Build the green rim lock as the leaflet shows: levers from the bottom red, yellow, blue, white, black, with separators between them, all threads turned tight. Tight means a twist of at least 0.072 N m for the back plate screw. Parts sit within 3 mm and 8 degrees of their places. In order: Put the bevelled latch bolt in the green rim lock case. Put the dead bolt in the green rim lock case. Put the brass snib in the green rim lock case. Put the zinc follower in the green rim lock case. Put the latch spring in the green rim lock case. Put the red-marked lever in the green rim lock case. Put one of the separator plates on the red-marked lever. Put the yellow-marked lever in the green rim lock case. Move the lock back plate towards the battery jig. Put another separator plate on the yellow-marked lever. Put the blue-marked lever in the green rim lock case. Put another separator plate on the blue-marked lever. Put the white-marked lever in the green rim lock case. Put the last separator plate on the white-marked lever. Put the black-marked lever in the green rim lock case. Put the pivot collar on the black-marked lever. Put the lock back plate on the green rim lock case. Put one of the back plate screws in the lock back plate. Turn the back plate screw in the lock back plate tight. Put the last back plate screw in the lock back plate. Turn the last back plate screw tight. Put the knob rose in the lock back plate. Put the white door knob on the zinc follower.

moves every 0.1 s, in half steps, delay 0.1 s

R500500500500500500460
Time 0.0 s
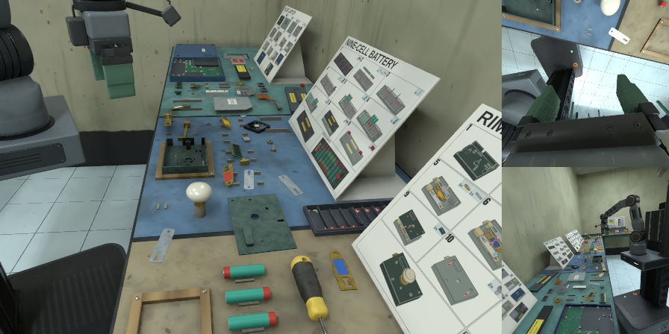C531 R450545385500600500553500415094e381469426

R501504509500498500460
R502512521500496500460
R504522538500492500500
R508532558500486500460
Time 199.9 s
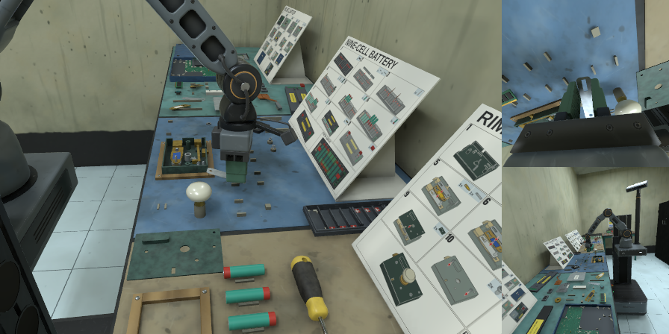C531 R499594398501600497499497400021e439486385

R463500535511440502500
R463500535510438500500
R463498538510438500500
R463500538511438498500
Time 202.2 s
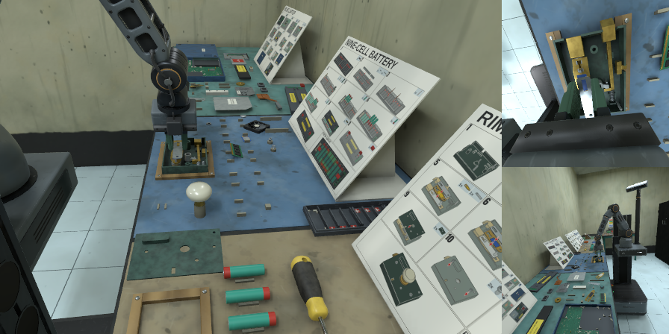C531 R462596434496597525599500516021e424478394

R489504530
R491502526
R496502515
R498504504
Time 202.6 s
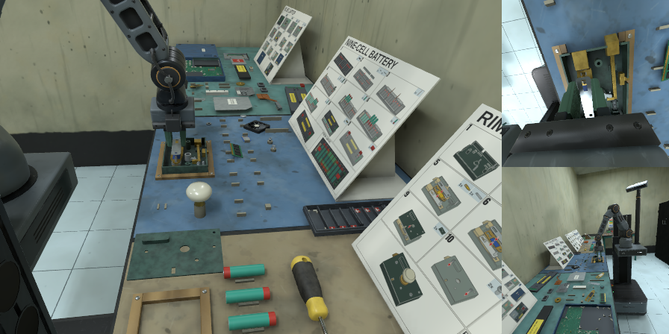C531 R460596439496597525599500516021e423479397

R498506501
R500506500
R500508500
R499508498
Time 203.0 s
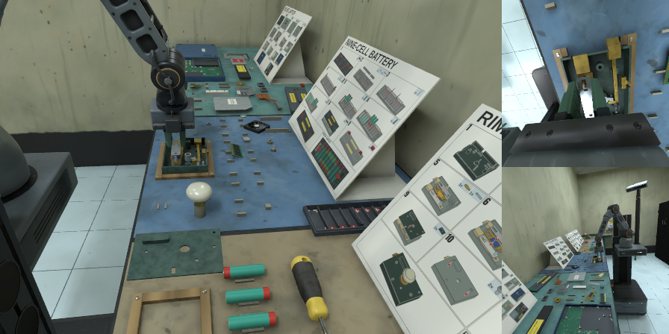C531 R460597440496597525599500516021e424480398

R499510498
R500510500
R500512500
R500510500
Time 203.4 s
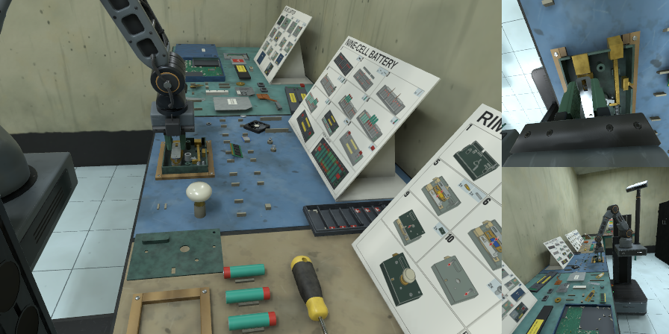C531 R460599440496597525599500516021e425481399

R500506500
hold
hold
R500502500
R500506500
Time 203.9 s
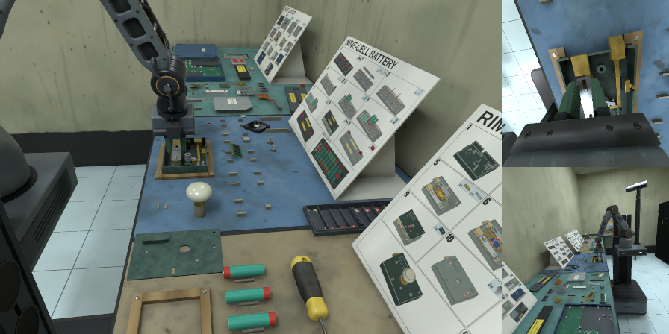C531 R460601440496597525599500516021e426481399

hold
hold
hold
R500500500500500500510
R500500500500500500506
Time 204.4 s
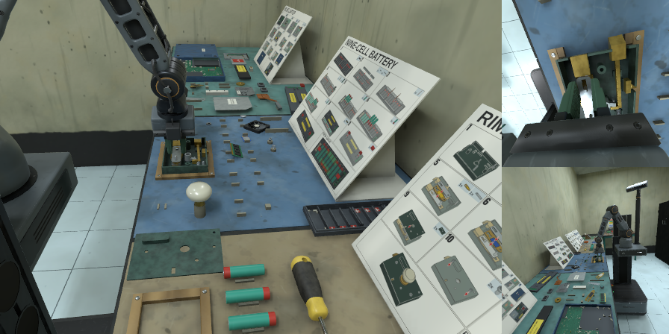C531 R460602440496597525599500516021e427482400

hold
hold
hold
hold
R500494500
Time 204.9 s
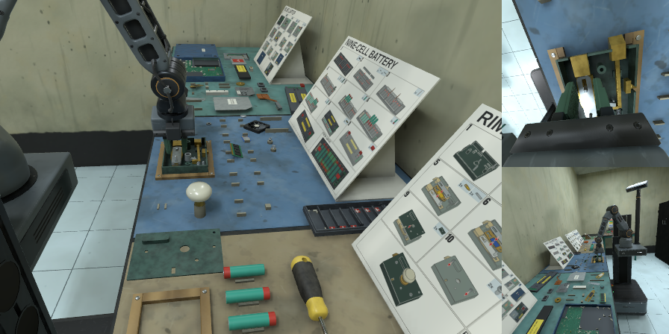C531 R460602440496597525599500516027e427482400

R500484500
R500472500
R500462500
R500462500
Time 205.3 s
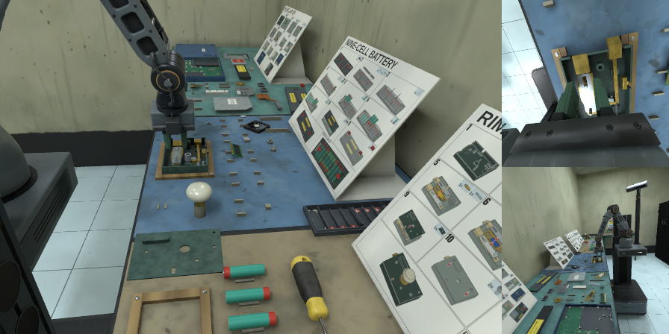C531 R460597440496597525599500516027e424480398

R500472500
R501484502
hold
R500498500
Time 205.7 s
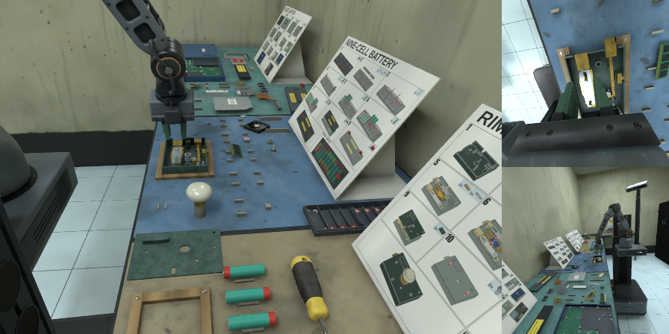C531 R460592440496597525599500516027e421477395

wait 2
R501496509497508502500
R502490518493520504514
R502486525487534506500
R504484527483544507500
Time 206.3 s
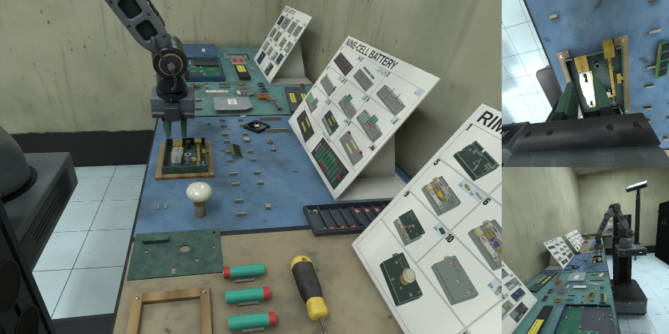C531 R460591442496597523600502508027e420477396

R505484528482548505500
R504486527481552504500
R504484527482552502500
R504484527484546501500
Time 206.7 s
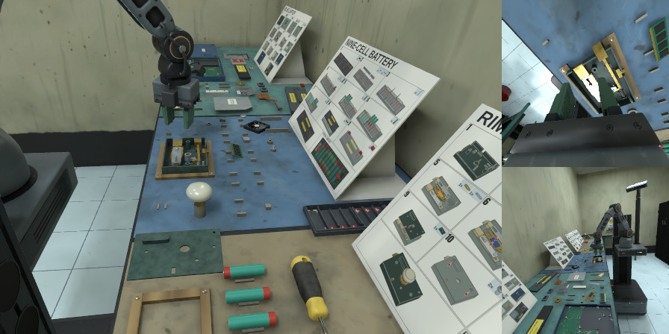C531 R461587448498600510596504472041e419478400

R504488524488536501500
R502492518493522500500
R501494509
R499498503
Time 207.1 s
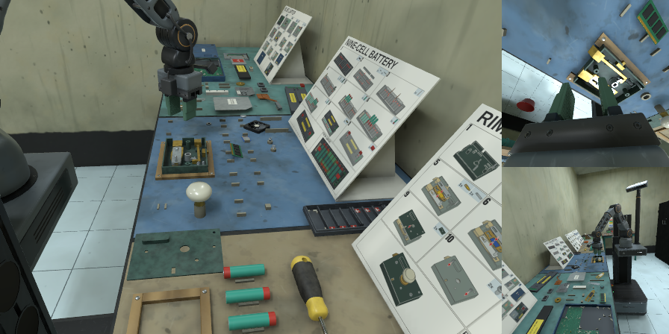C531 R462584453499600500585501447041e419480404

R498500501500500500500
hold
R500500500
hold
B506500499
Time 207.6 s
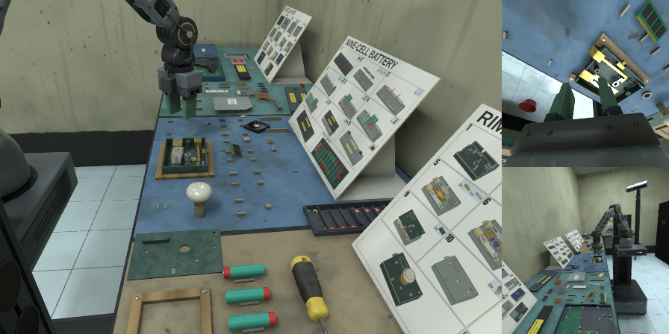C531 R462584453499600500584501446041e419480404

B517500499
B529500500
B540500500
B549500500
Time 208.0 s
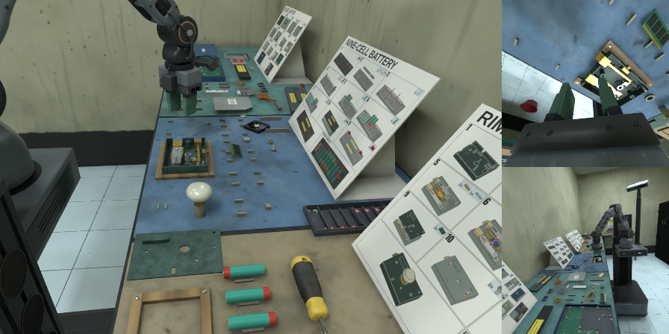C531 R461584460499600500584501446041e418480411

B556500499
B560500499
B563500499
B563500500
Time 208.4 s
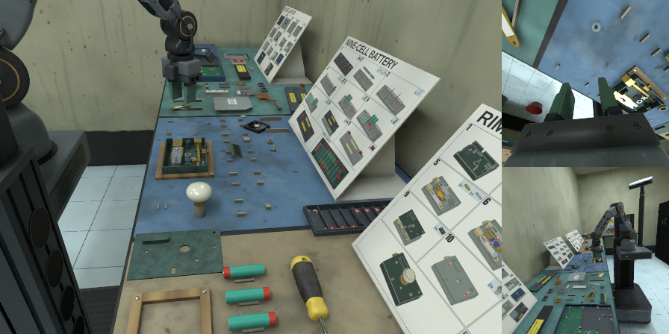C531 R457584484499600500584501446041e414480435

B560500500
B555500500
B548500500
B538500500
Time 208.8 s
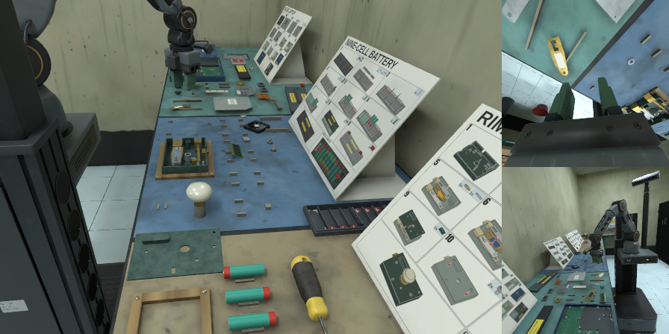C531 R453584510499600500584501446041e410480461

B528500500
B516500500
hold
hold
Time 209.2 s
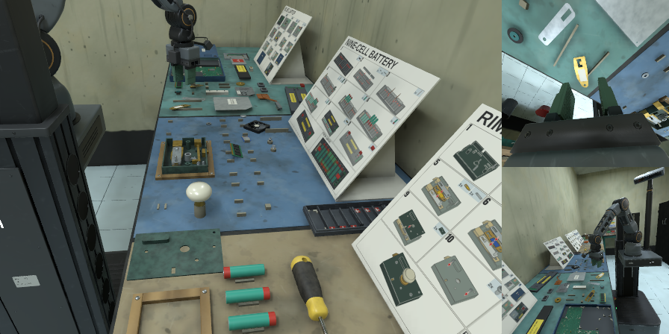C531 R451584523499600500584500446041e408480474

hold
hold
R499510503
R499522506
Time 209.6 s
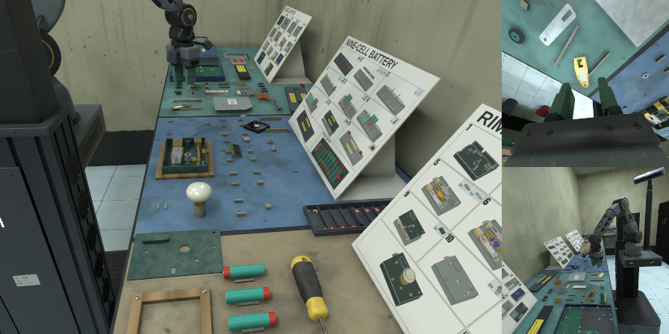C531 R451584523499600500584501446041e408480474

R498536511
R496542512
R497534509
R499520506
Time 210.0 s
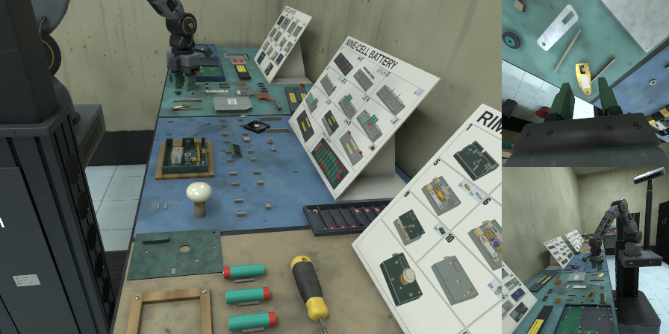C531 R450591525499600500584501446041e411484478

R499510503
hold
hold
hold
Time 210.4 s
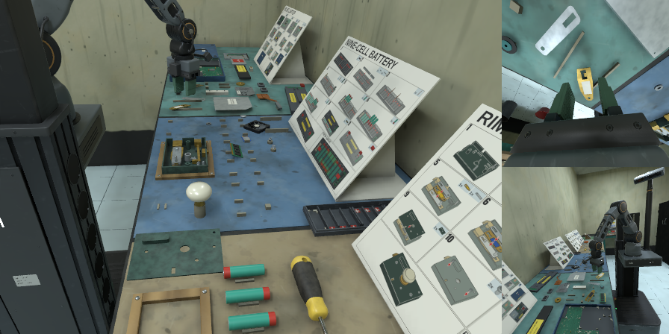C531 R450594525499600500584501446041e412485479

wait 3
R499514503499498498496
R498530504
R499534506
R498532504500498500500
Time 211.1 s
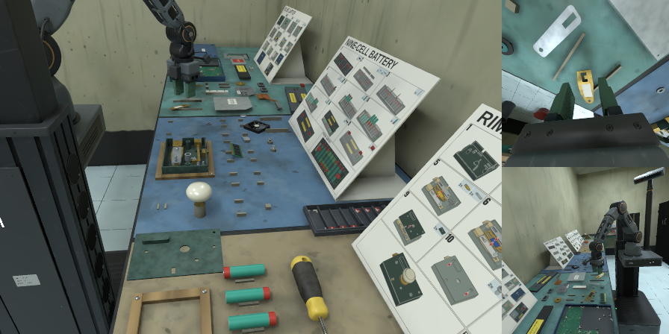C531 R450597526500600500585500447041e413486481

R498524501
R498518501
R500516500
R500518500
